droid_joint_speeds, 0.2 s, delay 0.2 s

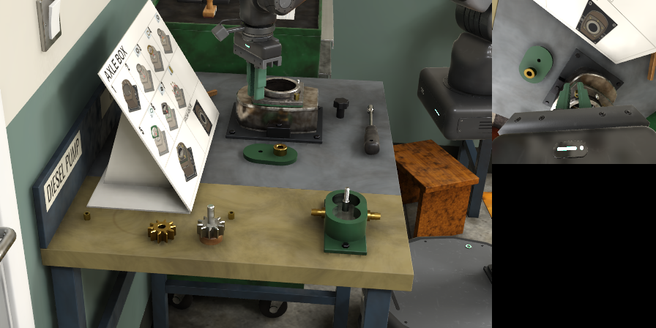R joints -25 48 68 0 63 -4, 623 193 949, 0 0 -100, 48 -88 0, 14. Torso joints 475. Base. Camera 774 1700 1608, -8 -87 -48, -100 8 2

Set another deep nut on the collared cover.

[0.06, 0.09, -0.17, 0.00, 0.08, -0.06, 0.88, 0.000, -0.002, 0.000, 0.01]
